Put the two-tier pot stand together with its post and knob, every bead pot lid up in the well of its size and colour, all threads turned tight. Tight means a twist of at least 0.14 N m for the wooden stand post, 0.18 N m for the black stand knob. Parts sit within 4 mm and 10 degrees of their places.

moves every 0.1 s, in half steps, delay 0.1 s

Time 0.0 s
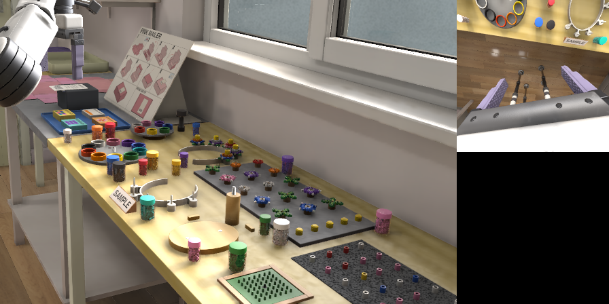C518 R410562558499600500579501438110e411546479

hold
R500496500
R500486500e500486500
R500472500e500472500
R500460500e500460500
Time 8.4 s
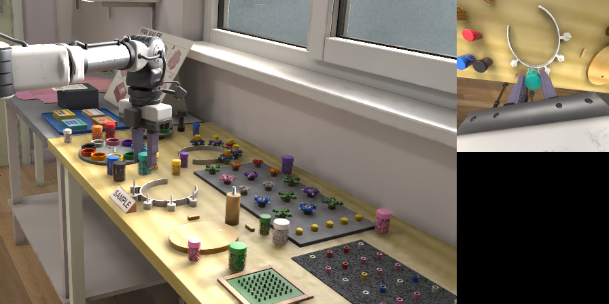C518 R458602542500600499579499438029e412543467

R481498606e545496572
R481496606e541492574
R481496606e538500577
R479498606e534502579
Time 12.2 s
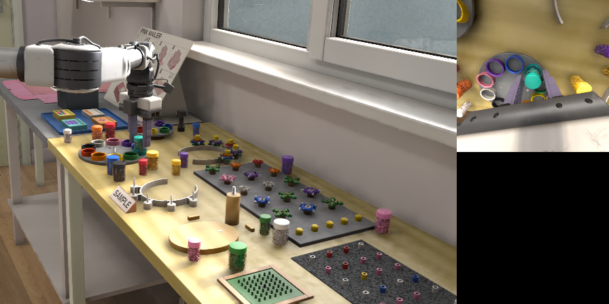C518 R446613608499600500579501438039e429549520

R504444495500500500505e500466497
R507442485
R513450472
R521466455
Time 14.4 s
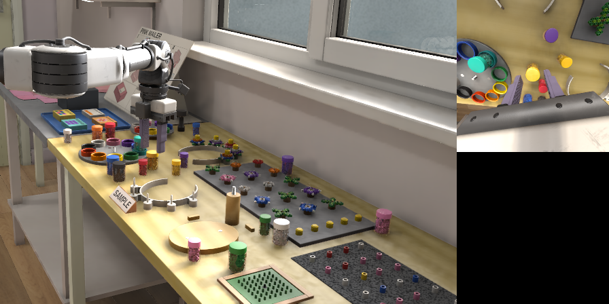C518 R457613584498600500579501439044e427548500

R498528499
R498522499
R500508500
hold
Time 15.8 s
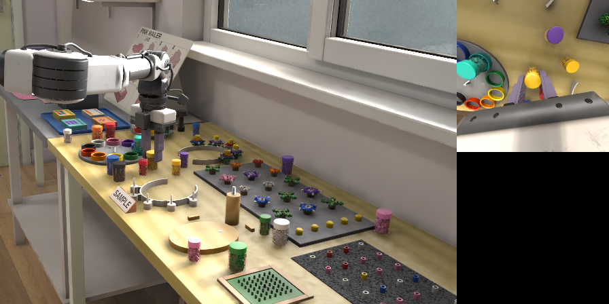C518 R457616584499600500579501438029e427550500

R495452503
R485444506
R464448512
R444460519
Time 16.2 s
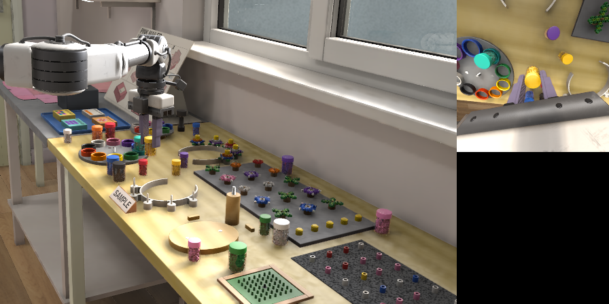C518 R454605586499600500579501438029e427546500

R422478527e501478506
R412492532e501480514
R421508528
R438520522
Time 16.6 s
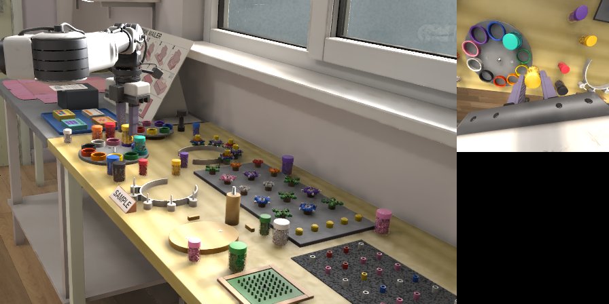C518 R437603591499600499579500439029e427543502

R466526511
R487528503
R499522502
R502514501
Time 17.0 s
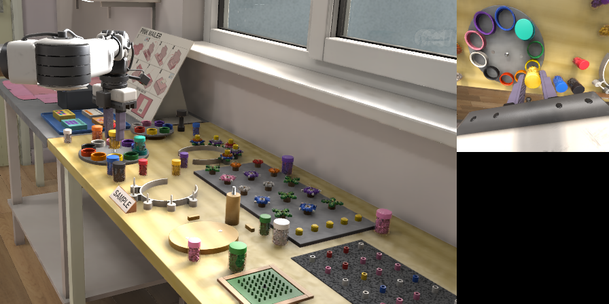C518 R433608593499600499579501438029e428546503

R500506500
hold
R501502498
hold
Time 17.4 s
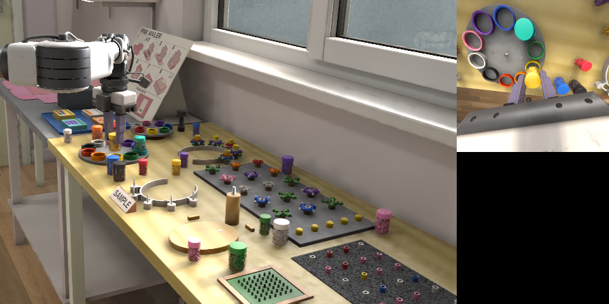C518 R433609593499600500579501438029e428546503

hold
hold
R500506500
R500514500
R500518500
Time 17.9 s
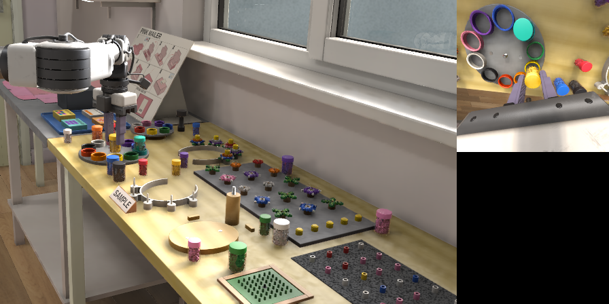C518 R433611593499600499579501438029e428547503

R500518500
R500518500
R502516501
R502512501
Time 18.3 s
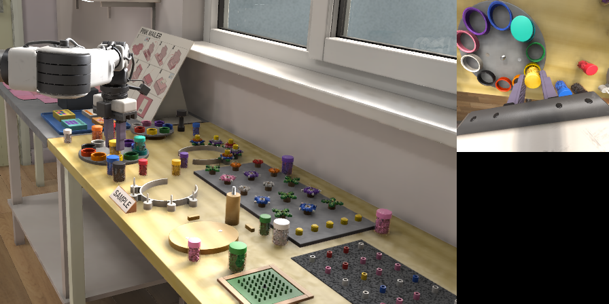C518 R433614593499600500579501438029e428549503

R500508500500500500510
hold
hold
hold
hold
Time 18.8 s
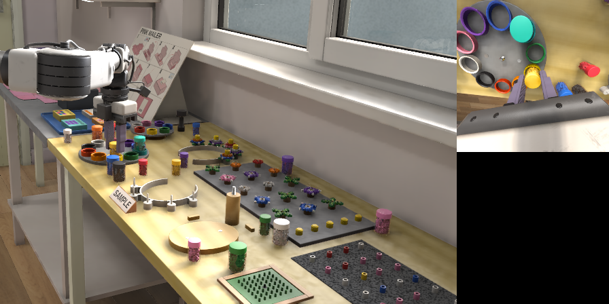C518 R433615593499600499579501438037e428550503

hold
hold
hold
R500488500500496500500
R500472500500492500500
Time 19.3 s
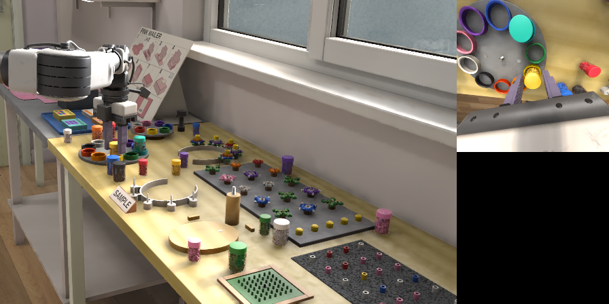C518 R433615593499600499579501439039e428550503

R501454496500482500500
R502444488500474500505e497466487
R504450473500470500500
R505462455500470500500
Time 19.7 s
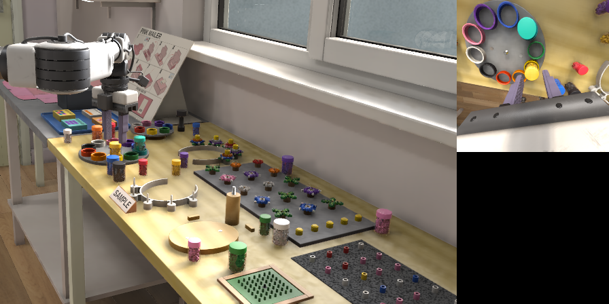C518 R433605591499600500587501451039e427544500

R507480434502470501500
R509494422500472500500
R509510428500476500500
R507524447500480500500e480508448
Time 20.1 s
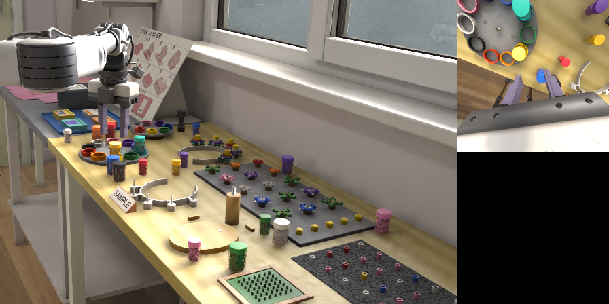C518 R435602576499600500596501472044e423544486

R504530470
R502528488499496502500
R498520499
R499514502
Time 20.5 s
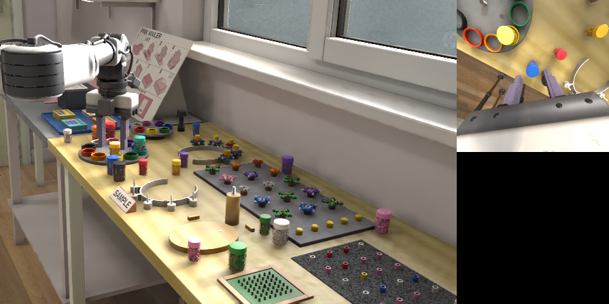C518 R435608572498600500597502477044e421547483

R500508500
hold
hold
hold
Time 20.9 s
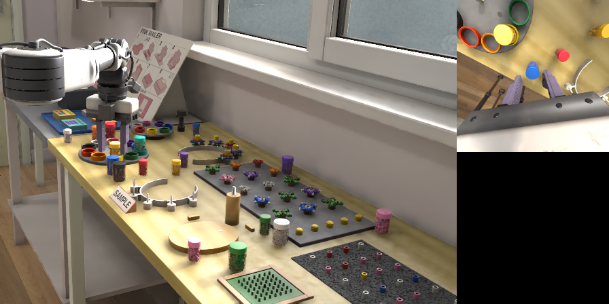C518 R435609572498600500597502477044e421547483

hold
R500510503e503494505
R502520504e501502506
R502530501
R500536500
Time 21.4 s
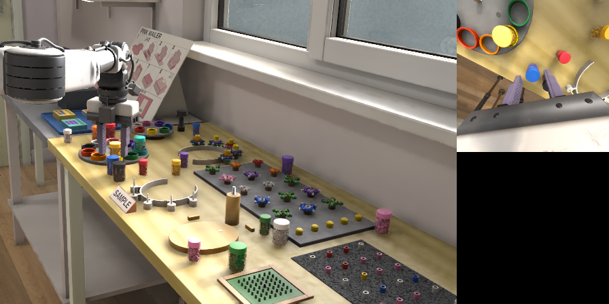C518 R436613572498600500597502477044e422548483

R500528500
R500518500
hold
hold
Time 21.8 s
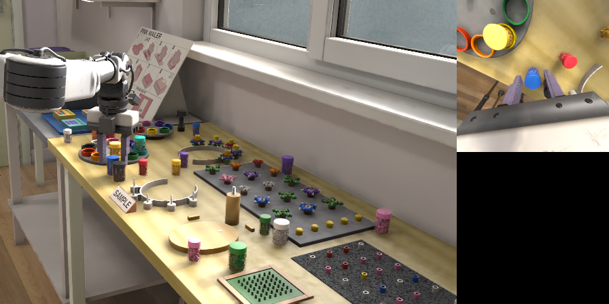C518 R435617572498600500597502477044e422551483

R500500500
R500500500498500499480
hold
R500500500500500500500
hold
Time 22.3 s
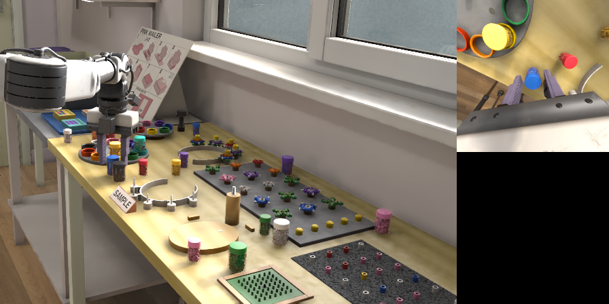C518 R435617572499600499597501477044e422551484

hold
hold
hold
hold
R500486500
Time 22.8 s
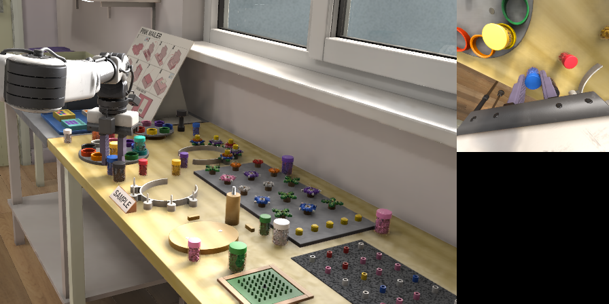C518 R435617572499600500597501477029e422551484

R500468500
R501446506
R503432515
R509434540e514458537
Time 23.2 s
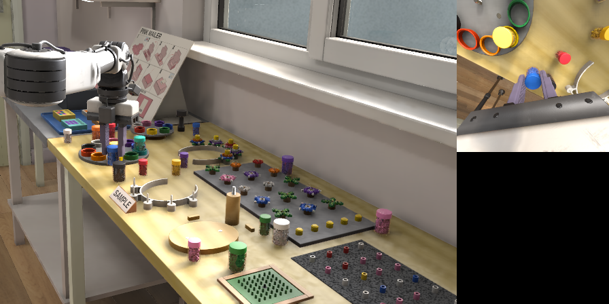C518 R436605574499600500597501477029e422546484

R513444567
R515460592
R517472606
R518484612e520492609
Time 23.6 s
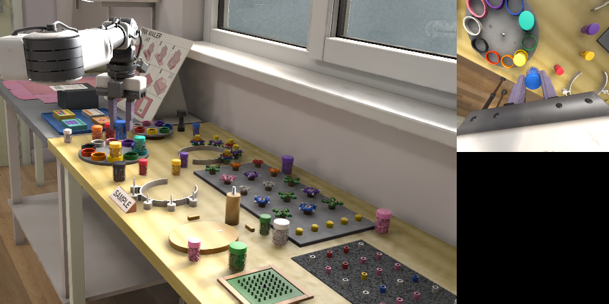C518 R439598591498600499597502477029e427541502

R519492613501500498500e513492611
R518504608e505500605
R517522596e499508594
R512538568e497522567
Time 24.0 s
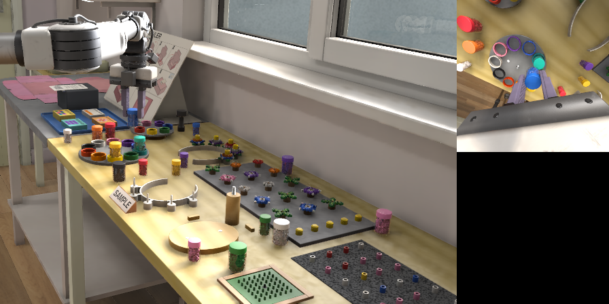C518 R443598613498600499597502477029e429541525

R507548539e497526539
R505546517
R502536504
R502520501
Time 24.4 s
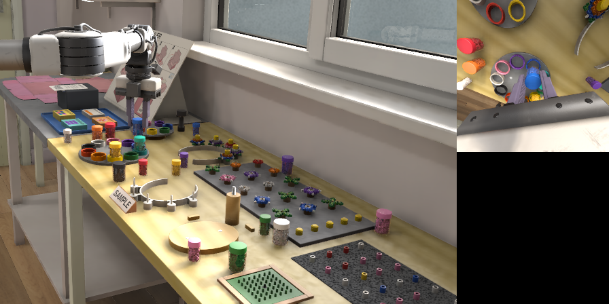C518 R444607619499600500597501477029e428546530

R500514500
R500508500
hold
R500502497
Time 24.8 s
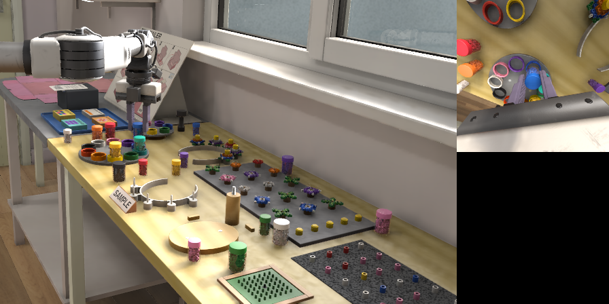C518 R444609619499600500597501477029e428547530

hold
hold
hold
R502506501e500496500
R502514501
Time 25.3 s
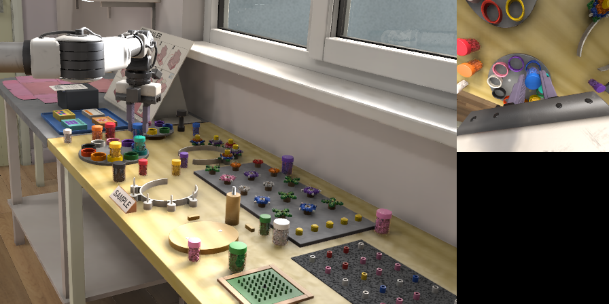C518 R444610619499600500597501477029e428547530

R500520500
R500522500
R500518500
R500514500
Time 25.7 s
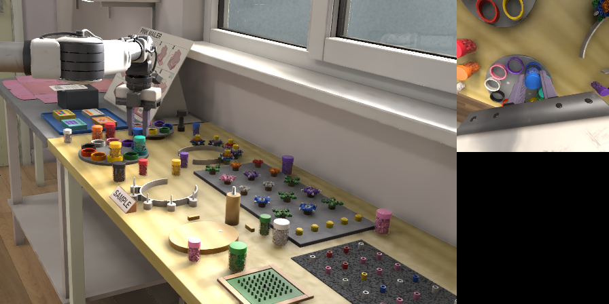C518 R444613619499600500597501477029e428549530

R500512500
R501508498500500500510
R500504500
hold
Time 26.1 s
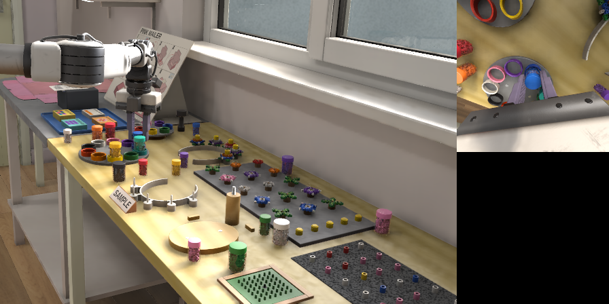C518 R444615619499600500597501477029e428550530

R500502500
hold
hold
R500486500
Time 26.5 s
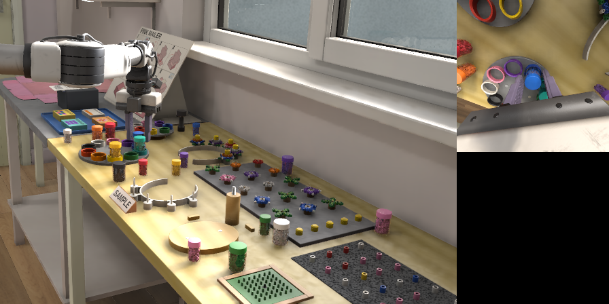C518 R444616619499600500597501477039e428550530

R500470500
R497450503e501470498
R492438509500500500505
R480440522
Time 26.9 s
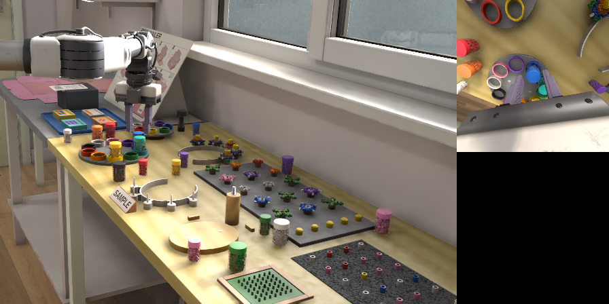C518 R443606619499600500597501477039e428544531

R467456538500500500500
R449474557e490482551
R435490571e485490563
R429504579e481500575
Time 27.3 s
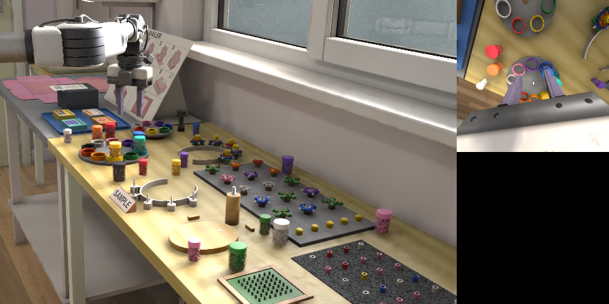C518 R433600630499600500597501477044e426541541

R429512579e478510572
R440524565e478514565
R455530549e486514546
R476530527
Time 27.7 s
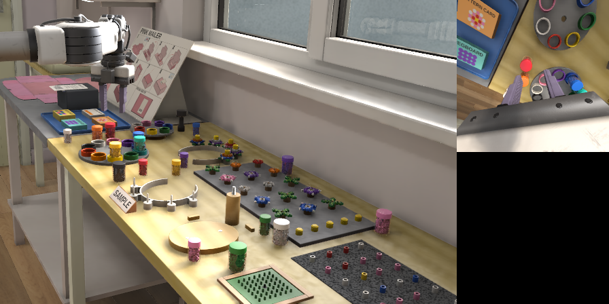C518 R421604644499600499597501477044e422543554

R492528509
R502522501
R501514498
R500506500
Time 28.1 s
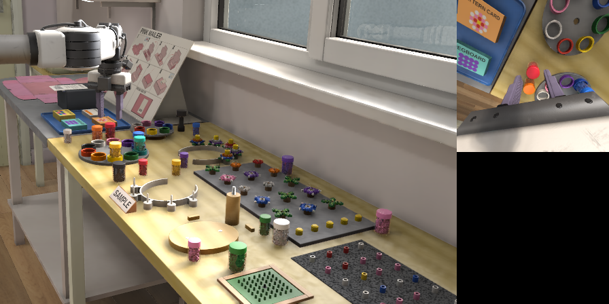C518 R420609645499600500597501477044e421546556

hold
R500502500
hold
hold
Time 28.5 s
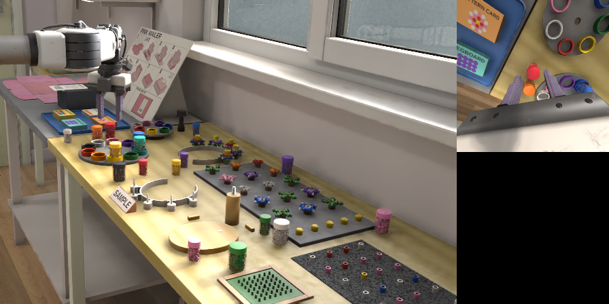C518 R419609645499600500597501477044e421546556

hold
R501508498
R503518497
R501530498
R500532500
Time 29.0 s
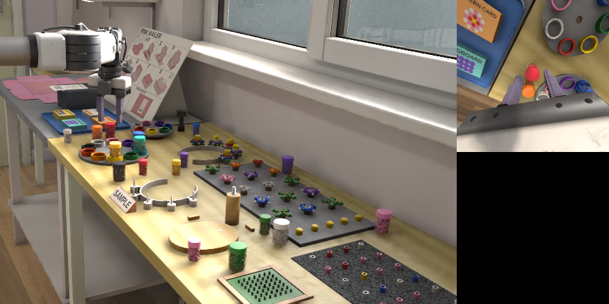C518 R420613645499600500597501477044e422548555

R500526500
R500518500
R500510500
hold
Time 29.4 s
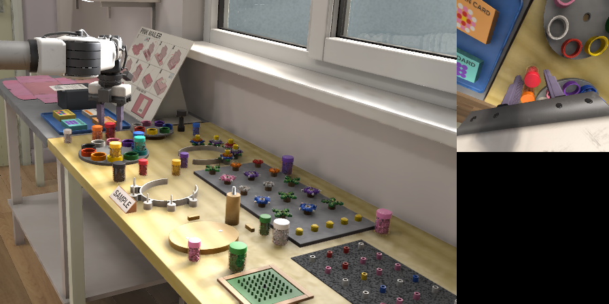C518 R420617645499600500597501477044e421551555

hold
R500500500501500498480
hold
hold
hold
